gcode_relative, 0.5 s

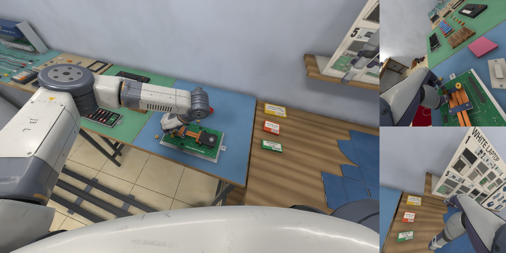R 410 -450 367, 0 0 -100, 62 -79 0, 96, tips 15 -12 123, 21 106 124, 4 106 125, -13 107 122, -28 104 102. L 474 33 60, 0 0 -100, -32 -95 0, 3, tips 15 -34 125, 16 -59 126, 6 -43 71, -10 -40 62, -21 -39 56. Base. Head -5 54. Camera 123 -7 564, 59 -5 -81, -9 -100 0

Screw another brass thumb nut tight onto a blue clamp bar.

T2 G91 G1 X1.2 Y-0.1 Z-0.1 A0.1 B-0.4 C-22.2 S0.0
T2 M100 (middle) 0.1 -0.2 -4.2
T2 M100 (ring) 0.2 -0.8 -4.1
T2 M100 (little) -0.7 -0.6 -2.3
